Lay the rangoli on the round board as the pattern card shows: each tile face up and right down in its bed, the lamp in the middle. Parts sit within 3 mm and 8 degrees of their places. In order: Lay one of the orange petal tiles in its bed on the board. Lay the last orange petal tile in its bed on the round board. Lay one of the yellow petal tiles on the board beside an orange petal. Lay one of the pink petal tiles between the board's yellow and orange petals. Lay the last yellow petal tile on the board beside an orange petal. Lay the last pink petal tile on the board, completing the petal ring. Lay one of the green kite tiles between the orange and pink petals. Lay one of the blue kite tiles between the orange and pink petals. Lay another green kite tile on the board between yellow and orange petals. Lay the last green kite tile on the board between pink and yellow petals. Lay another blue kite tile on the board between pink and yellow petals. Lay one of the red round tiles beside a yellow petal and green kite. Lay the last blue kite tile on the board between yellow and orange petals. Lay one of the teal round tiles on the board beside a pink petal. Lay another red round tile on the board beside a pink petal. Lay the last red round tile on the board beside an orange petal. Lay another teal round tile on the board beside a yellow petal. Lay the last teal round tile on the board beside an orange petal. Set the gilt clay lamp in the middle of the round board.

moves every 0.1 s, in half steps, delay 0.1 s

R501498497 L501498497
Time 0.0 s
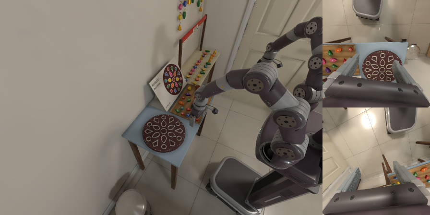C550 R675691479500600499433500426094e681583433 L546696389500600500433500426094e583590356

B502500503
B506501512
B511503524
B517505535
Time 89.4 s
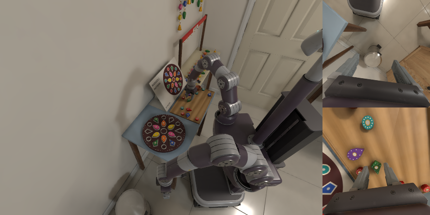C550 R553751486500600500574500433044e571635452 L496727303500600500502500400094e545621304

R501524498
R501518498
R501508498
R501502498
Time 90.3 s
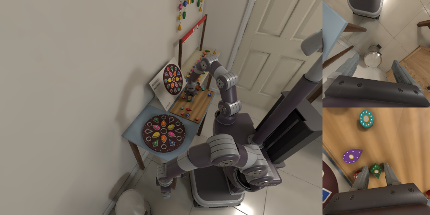C550 R553756486500600500574500433043e570639454 L496727303500600500502500400094e545621304

R501498498500500500490
R501498498500500500490
R501498498500500500490
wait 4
R501484498
R503468497
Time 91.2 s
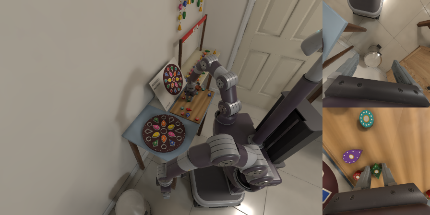C550 R553756486500600500574500433033e570639454 L496727303500600500502500400094e545621304

R501454490500502500500
R497448479500506500500
R488456456500512500500
R478472432499520502500
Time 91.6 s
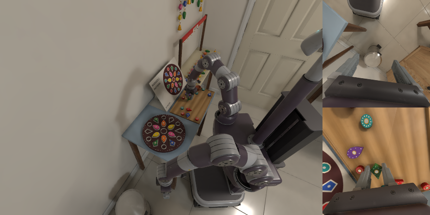C550 R552747484500600501572500431033e571632449 L496727303500600500502500400094e545621304

R471484410497526500500
R467494396497530500500
R466498388499532502500
R466498388499532502500
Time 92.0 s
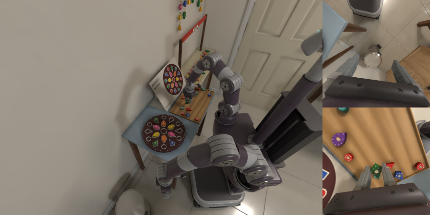C550 R546744464500600501556500417033e566625435 L496727303500600500502500400094e545621304

R464498387497532500500
R463500388496532502500
R464500387496532502500
R464500387496534502500
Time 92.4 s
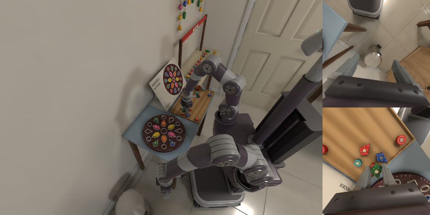C550 R539744443500600501538501407033e562623426 L496727303500600500502500400094e545621304

R463500385496534502500
R465504390496532502500
R467510396496530502500e478512442 Le500498500
R472516412496524502500e476518451
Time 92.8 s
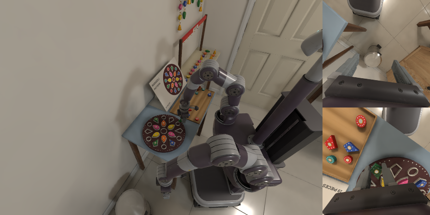C550 R531744420500600501514501401033e557622412 L496727303500600500502500400094e545621304

R481516435497518500500e477516465
R491512461497512500500e483512480
R494506482e492508491
Re497504497
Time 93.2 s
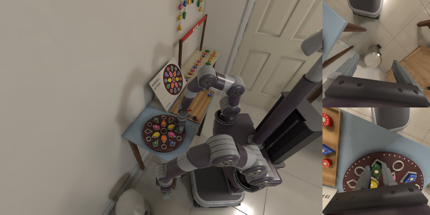C550 R527747406501600500500500400033e553625404 L496727303500600500502500400094e545621304

hold
hold
hold
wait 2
R502500501
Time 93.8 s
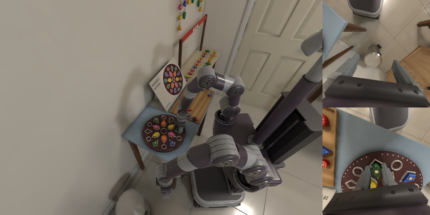C550 R526748405500600500499500400033e552625404 L496727303500600500502500400094e545621304

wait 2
R503498500
hold
R503502500
R503510500
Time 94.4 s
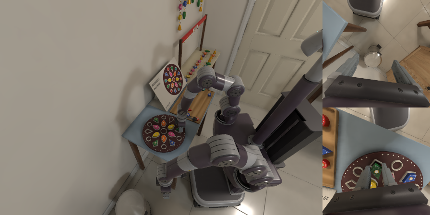C550 R527748405500600500499500400033e552626404 L496727303500600500502500400094e545621304

R503516500
R501518498
R501514498
R500508500
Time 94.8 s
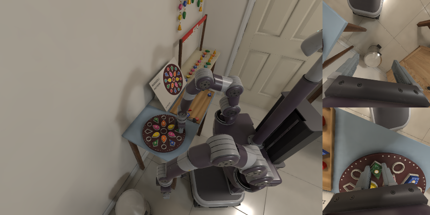C550 R527752405500600500499500400033e550628404 L496727303500600500502500400094e545621304

R503504500500500500514
R503502500500500500507
hold
hold
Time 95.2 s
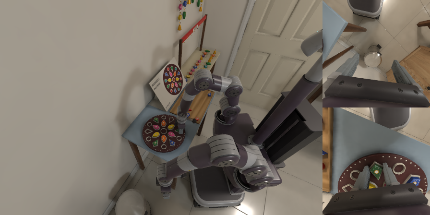C550 R527753405500600500499500400040e549629404 L496727303500600500502500400094e545621304

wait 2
R503484500
R503470503
R509460511500496500500
R519456524500492500504
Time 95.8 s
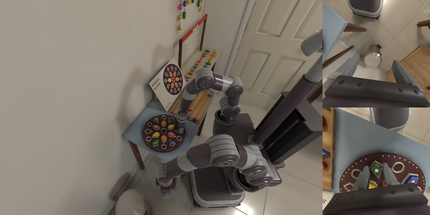C550 R527750406500600500499500400040e551627404 L496727303500600500502500400094e545621304

R537468549500488500500
R553486571500482500500
R564496585501478498500
R572498597503474500500
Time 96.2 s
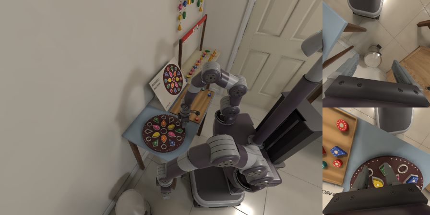C550 R535743417500600499511499401044e561621413 L496727303500600500502500400094e545621304

R577498601503472500500
R577500598504472498500
R580500598504472498500
R580500598504474498500
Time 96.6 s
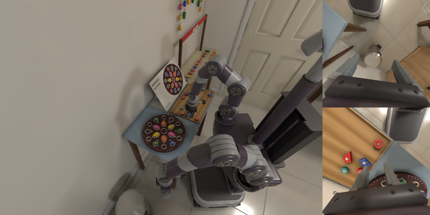C550 R551743438499600499531499405044e571620425 L496727303500600500502500400094e545621304

R580498598504474498500
R582500598503472497500
R582500598503472497500
R584500596504472495500
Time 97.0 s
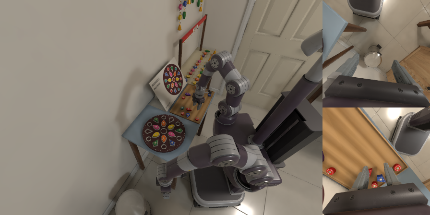C550 R565743456498600498547499412044e578621434 L496727303500600500502500400094e545621304

R584498596505472497500
R582500595504474498500
R584504596503472497500
R582508592503472497500
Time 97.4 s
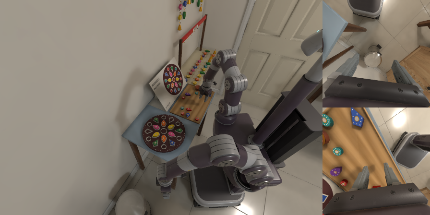C550 R584743479499600499566500425044e591626448 L496727303500600500502500400094e545621304

R576516584503476497500
R566522574503480497500
R547522553501484498500
R530516530503490500500
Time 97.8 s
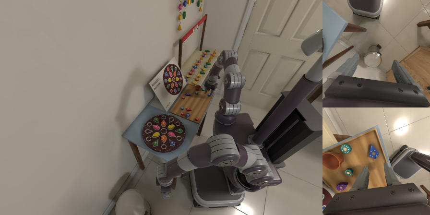C550 R598747496499600499578500438044e598634457 L496727304500600500502500400094e545621304

R515506513
R505500504
R502498501501500498500
hold
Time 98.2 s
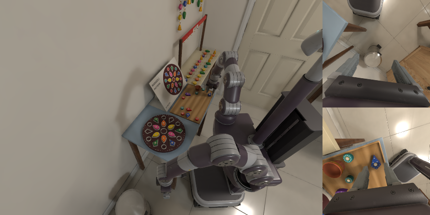C550 R600749499499600500580500440044e599635458 L496727303500600500502500400094e545621304

hold
R500510497
R498520496
R498524499
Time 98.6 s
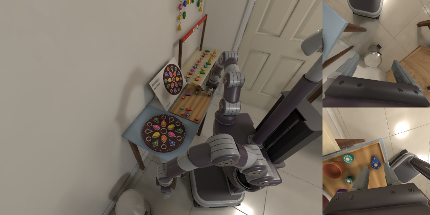C550 R600751499500600500580500440044e599637459 L496727303500600500502500400094e545621304

R500524500
R501518498
R501508498
hold
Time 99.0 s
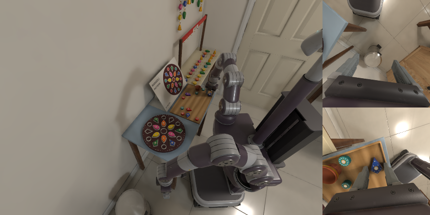C550 R600755499500600500580500440044e599640461 L496727304500600500502500400094e545621304

R500500497
R500500497500500500460
R501498498500500500460
R501498498500500500463
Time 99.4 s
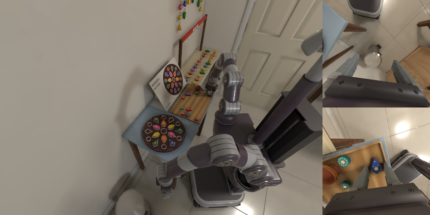C550 R600756499500600500580500440033e599640461 L496727303500600500502500400094e545621304

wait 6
R501498496
hold
R501498498
hold
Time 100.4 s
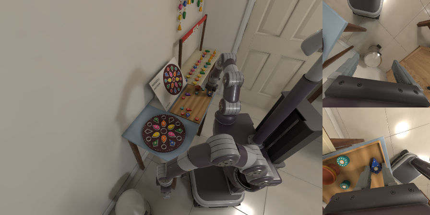C550 R600756499500600500580500440033e599640461 L496727303500600500502500400094e545621304

R500496500
R501484498
R500468497
R494454492500502500500
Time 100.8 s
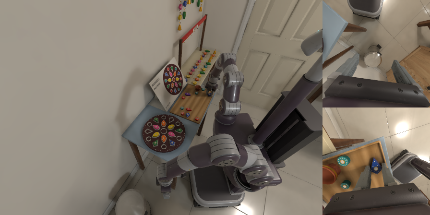C550 R600754499500600500580500440033e599637460 L496727304500600500502500400094e545621304

R482448485500504500500
R459458471500508500500
R435474453499512502500
R414488441499516502500
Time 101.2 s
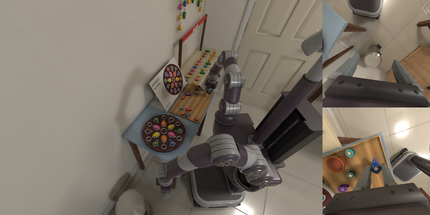C550 R595745496500600501578500437033e596631455 L496727303499600500502500400094e545621304

R399494431499520502500
R393498426499522502500
R390498423499522502500
R391498424497520503500
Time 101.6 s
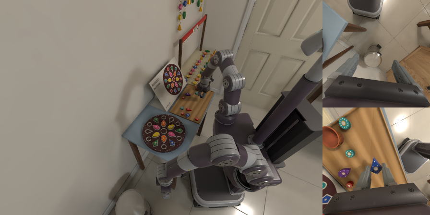C550 R572744480501600501567500426033e580626445 L496727303500600500502500400094e545621304

R391498424499520504500
R391500424499522504500
R391498424497522503500
R392498423497522503500
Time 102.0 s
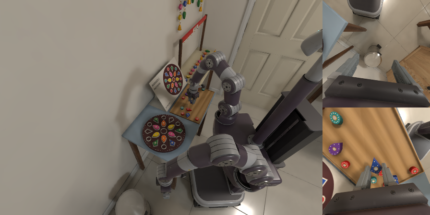C550 R552744466501600501556500417033e570625438 L496727303500600500502500400094e545621304

R391498424497520503500
R391498424497520503500
R394500424497522503500
R393498426497522503500
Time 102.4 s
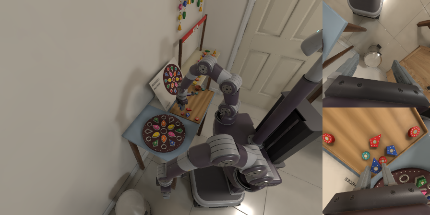C550 R529744450501600501543500410033e557626429 L496727303499600500502500400094e545621304

R391498424497520503500
R393498426497520503500
R391498424497522503500
R391498424497522503500
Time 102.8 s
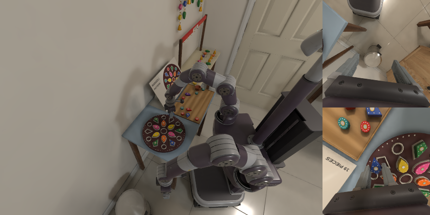C550 R506744435501600500528500404033e545631420 L496727303499600500502500400094e545621304

R391500424500522503500
R393502426500520503500
R394504427497520503500
R403510432497518503500
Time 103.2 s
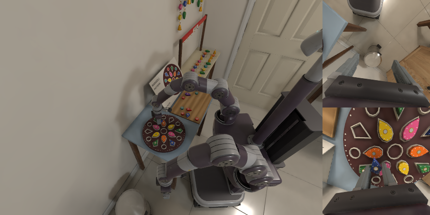C550 R483744419501600501512501401033e533639411 L496727303499600500502500400094e545621304

R415516442499516502500
R441516458500512503500
R465514476499508504500
R483506489
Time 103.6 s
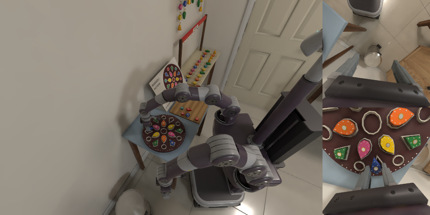C550 R464747406501600500500500400033e523654404 L496727303500600500502500400094e545621304

hold
R501498498500500500500
hold
hold
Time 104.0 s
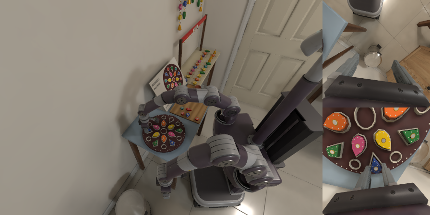C550 R463748405500600500499500400033e523655404 L496727303500600500502500400094e545621304

hold
R502498501
R503498503
R502498504
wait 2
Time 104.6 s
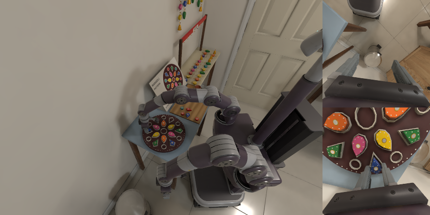C550 R463748406500600500499500400033e523655404 L496727303500600500502500400094e545621304

hold
R503506500
R503514500
R503518500
R501516498
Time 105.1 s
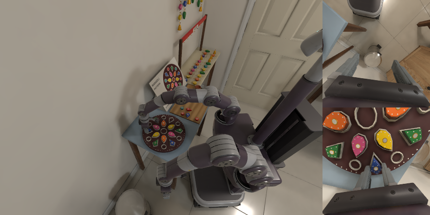C550 R463749406500600500499500400033e522656404 L496727303500600500502500400094e545621304

R501512498
R503506500500500500514
R503502500500500500507
hold
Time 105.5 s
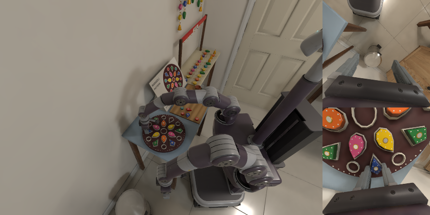C550 R463752406500600500499500400040e522658404 L496727303500600500502500400094e545621304

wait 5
R503498500
hold
hold
R503484500
R506470500
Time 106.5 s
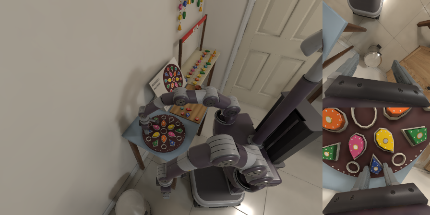C550 R463753406500600500499500400040e522658404 L496727303500600500502500400094e545621304

R515458504
R530456514500502500500
R554468532
R579482546
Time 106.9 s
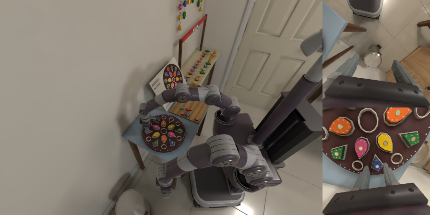C550 R466745407500600500499500400040e525650405 L496727303500600500502500400094e545621304

R597492555500502500500
R608496561
R611498564501502498500
R615500565
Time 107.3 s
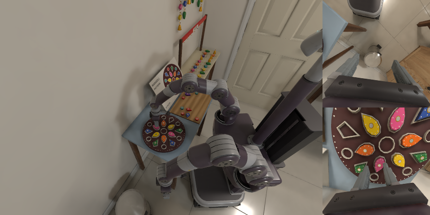C550 R485743418499600499497499400040e535637411 L496727303500600500502500400094e545621304

R614500564500502497500
R614500564500504497500
R614502564
R612508563503502497500
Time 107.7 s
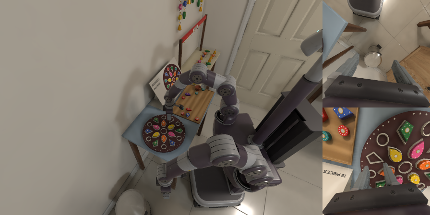C550 R509743432499600499495499400040e547629419 L496727303500600500502500400094e545621304

R603516558
R588522550501502498500
R563520537
R540516523
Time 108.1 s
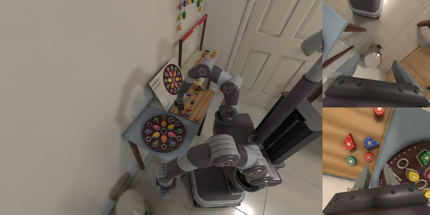C550 R530747444499600499494499400040e557627427 L496727303500600500502500400094e545621304

R521508510
R509502502
hold
hold
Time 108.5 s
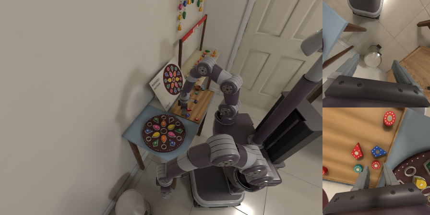C550 R535749447500600499494499400040e558628430 L496727303500600500502500400094e545621304

R500508500
R500518500
R500526500
R502526501
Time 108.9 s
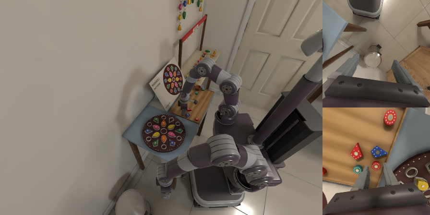C550 R535751447500600500494500400040e557630431 L496727303500600500502500400094e545621304

R503516500
R501508498
hold
hold
